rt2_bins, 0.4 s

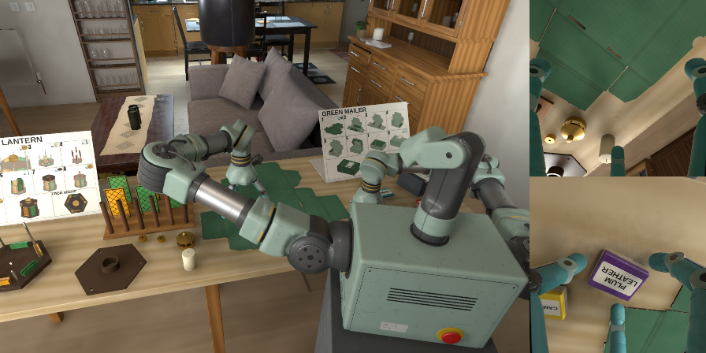R 434 30 827, 0 0 -100, -3 100 0, 74, tips 0 -45 146, 39 22 146, -39 22 146. L 352 434 936, 0 0 -100, 0 -100 0, 142, tips 0 82 147, 71 -41 147, -71 -41 147. Base. Camera -479 248 1605, 82 11 -56, 14 -99 1

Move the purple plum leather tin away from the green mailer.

0 128 128 126 128 129 128 141 128 134 128 123 125 128 133 125 128 128 128 128 128 128 128 0 128 128 128 128 128 128 128 128 128 128 128 128
